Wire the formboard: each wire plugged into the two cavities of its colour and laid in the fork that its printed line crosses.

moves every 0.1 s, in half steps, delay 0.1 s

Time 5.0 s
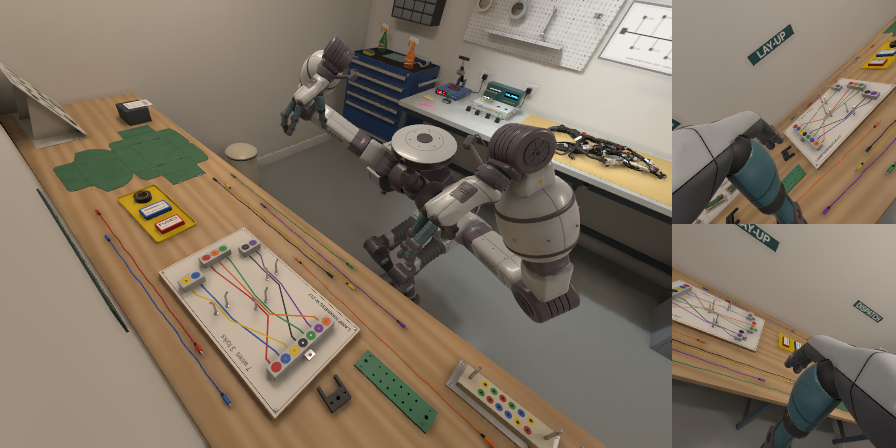C541 R490616505500600500416500446119t521486652i530630654m506630655e483633604 L567610364500600500584500554119t521514652i530370654m506370654e655647364

hold
Ri499500500m500498500
Ri497500500m500476498
Ri494500500m501446482
Ri493500499m502433454
Rm502452448
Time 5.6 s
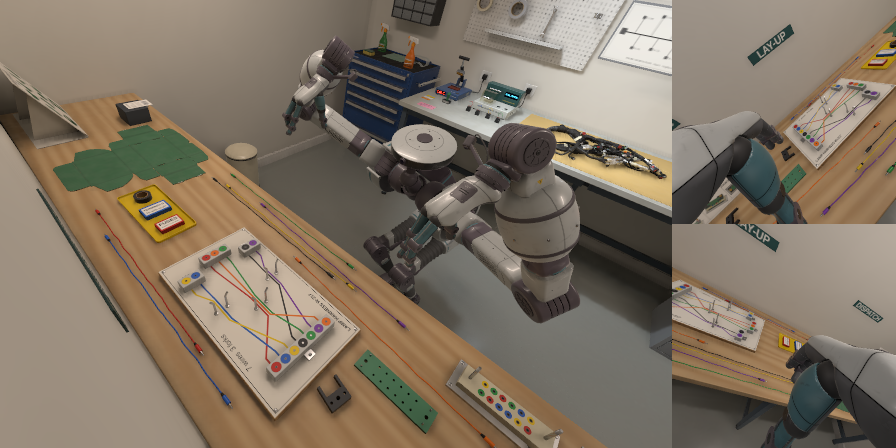C541 R490616505500600500416500446095t521486652i524628654m507575635e483633604 L567610364500600500584500554119t521514652i530370654m506370654e655647364

Rm502479463
hold
Rm501498492
Rm500500494
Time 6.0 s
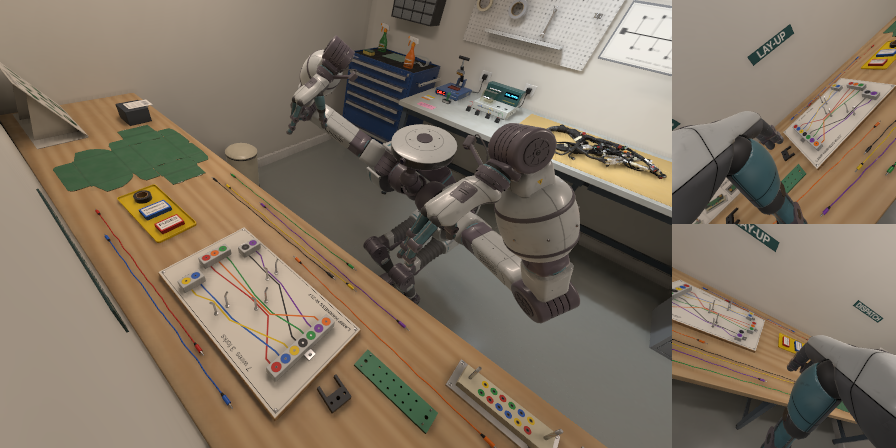C541 R490616505500600500416500446083t521486652i522625654m509554597e483633604 L567610364500600500584500554119t521514652i530370654m506370654e655647364

Li499500500m500502500
Li497500500m500524498
Li494500500m500554482
Li493500499m502566454
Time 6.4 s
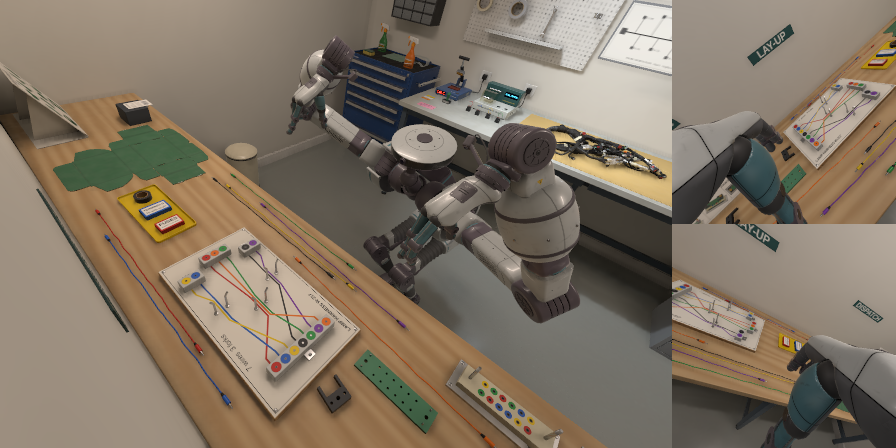C541 R490616505500600500416500446083t521486652i522625654m508555593e483633604 L567610364500600500584500554109t521514652i527370653m506397651e655647364

Lm503548449
Lm502521463
hold
Lm500502492
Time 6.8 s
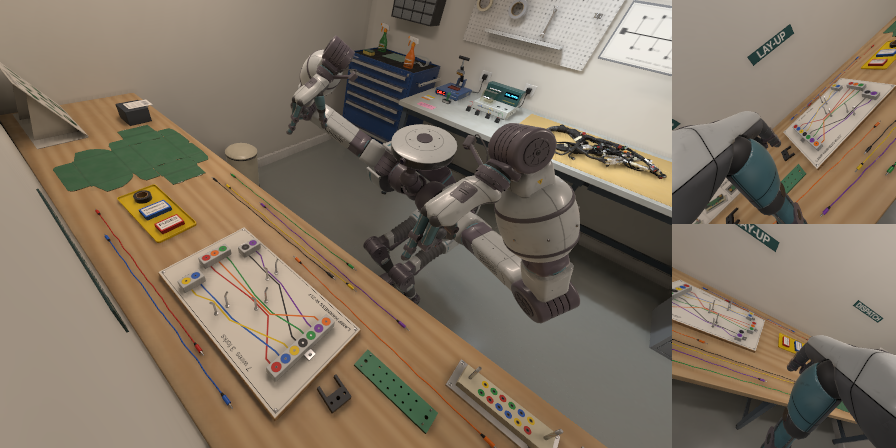C541 R490616505500600500416500446083t521486652i522625654m508555593e483633604 L567610364500600500584500554084t521514652i522374654m508445599e655647364

Lm500500494
R500496500 L500496500
R502488501e499492497 L502488501e504488502
R504478502e501482498 L504478502e505478503
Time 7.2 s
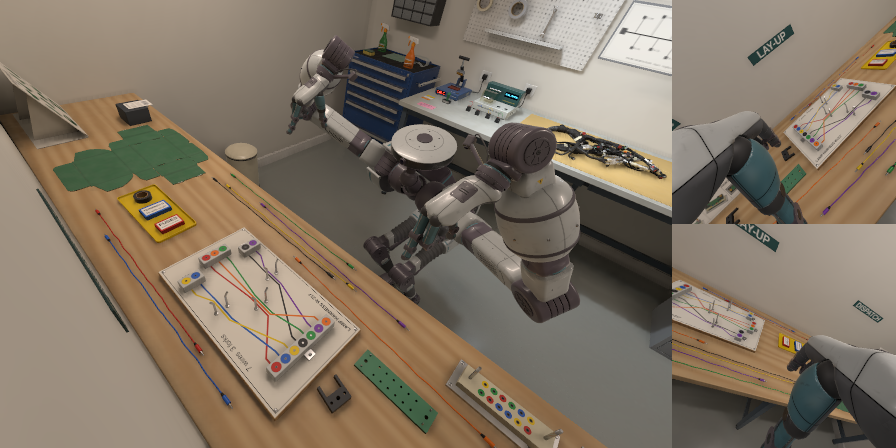C541 R490615505501600500416500446083t521486652i522625654m508555593e483633603 L567610364500600500584500554084t521514652i522375654m508445593e655646364

R504468502e504470500 L505468503e506468506
R504460502e506464501 L504460502e502462505
R502452501499500502500e507458499 L502450501499500502500e497456505
R502444501e507452495 L499442502e493452505
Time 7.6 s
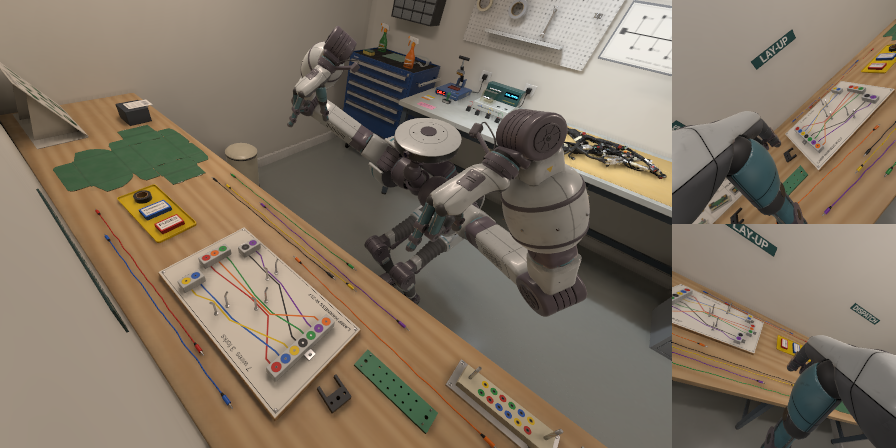C541 R491606505500600499416500446083t521486652i522625654m508555593e484625603 L568601365500600500584500554084t521514652i522375654m508445593e655638365

R502446501e506454497 L502446501e494452506
R502450501e506454497 L502450501e497452505
R500456500e506458501 L500456500e502454505
R498456499e506456501 L500456500e502454505
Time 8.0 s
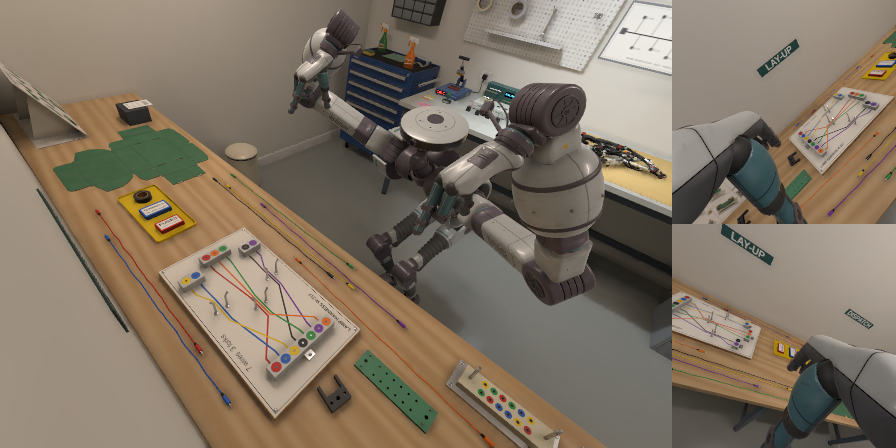C541 R491595505500600499416499446083t521486652i522625654m508555593e486616603 L568590365499600500584500554084t521514652i522375654m508445593e654628366

R500454500e507456499 L500454500e502454505
R500454500e507458499 L500456500e502456505
R500458500e506460501 L500458500e500458504
R498460499e506460501 L498458499e500458504
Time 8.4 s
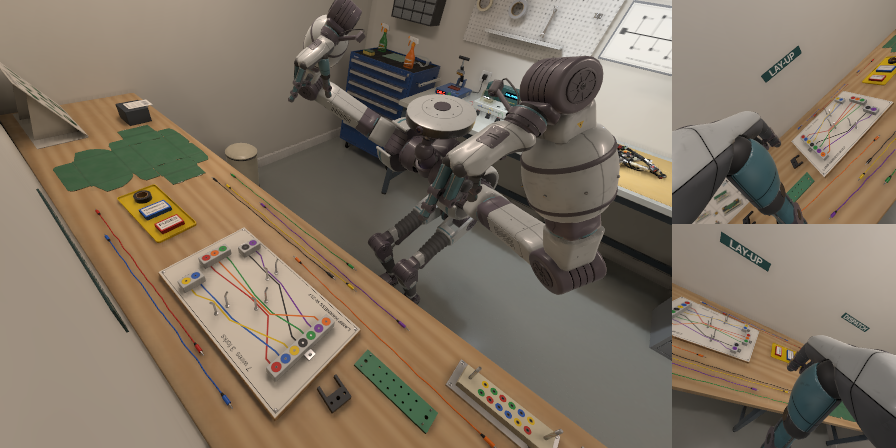C541 R491586506500600499416500446083t521486652i522625654m508555593e487607602 L568581365500600500584500554084t521514652i522375654m508445593e654619367

R500456500e507458499 L498454499e499456506
R500462500e505464498 L500462500e500462504
R500462500e504466500 L500464500e500466504
R498466499e504466500 L500466500e503466504
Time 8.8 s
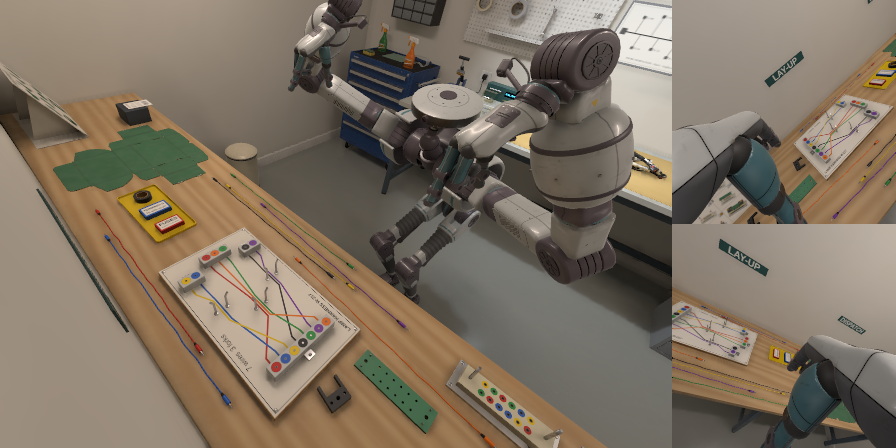C541 R491578505500600499416499446083t521486652i522625654m508555593e488599602 L568572365499600500584500554084t521514652i522375654m508445593e654610368

R498464499e504464500 L498464499e500462504
R500462500e504464500 L498464499e500462504
R500460500e505462498 L498460499e498462504
R498462499e505462498 L500460500e498462504
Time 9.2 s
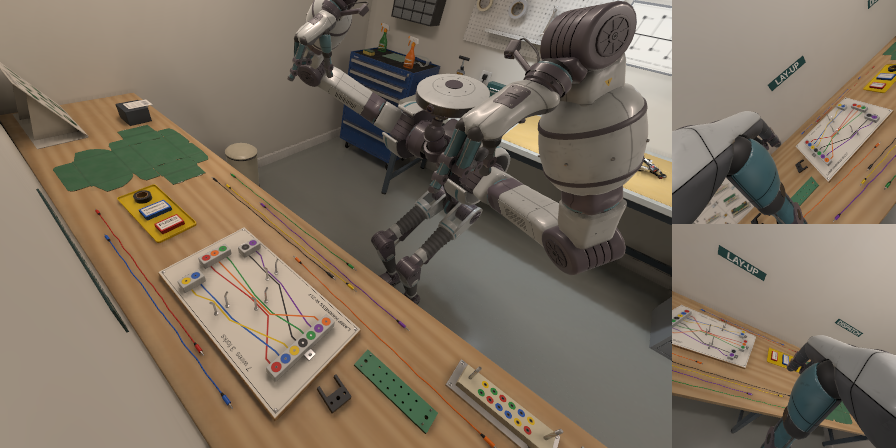C541 R491570505500600499416499446083t521486652i522625654m508555593e489592602 L568565365500600500584500554084t521514652i522375654m508445593e654603369

R499460497e505462498 L500460500e500460504
R500466500e503466499 L498466499e501464503
R500462500e503462499 L498462499e498460504
R498458499e504458500 L497456501e500456504
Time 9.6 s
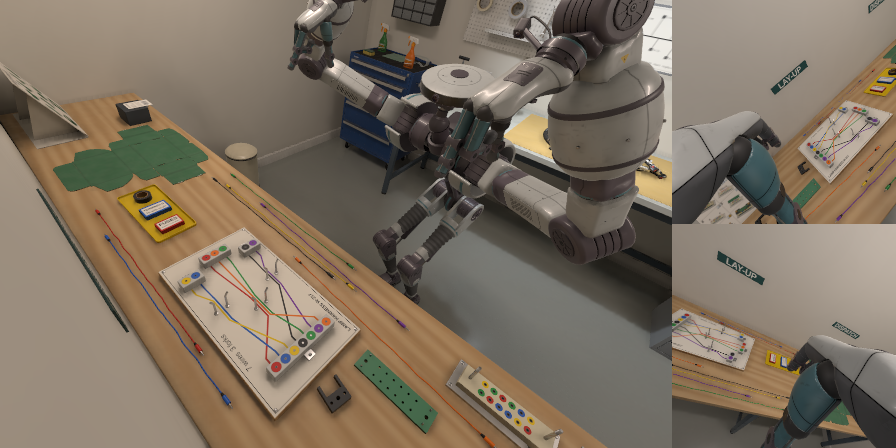C541 R491562505500600499416499446083t521486652i522625654m508555593e490584602 L568557365500600500584500554084t521514652i522375654m508445593e654595370

R498456499e505456498 L497456501e500454504
R498464499e504462502 L498464499e503460504
R498472499501500498500e503468504 L499474497e505468503
R496484498e501478503 L499484497500500500500e504478502
